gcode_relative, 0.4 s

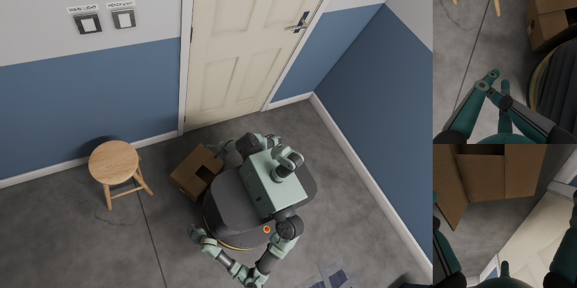R 13 -430 314, 3 -30 -95, -3 -95 29, 142, tips 0 -108 128, 95 55 129, -96 55 129. L 398 21 347, 15 -53 -83, -71 -65 28, 30, tips 0 -34 130, 13 -13 155, -16 -8 155. Camera 563 161 1931, -30 -35 -89, -91 39 15

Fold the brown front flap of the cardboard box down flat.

T1 G91 G1 X-7.6 Y-11.1 Z-44.5
T2 G91 G1 X-0.1 Y0.4 Z0.0 A0.0 B0.0 C0.0 S29.8
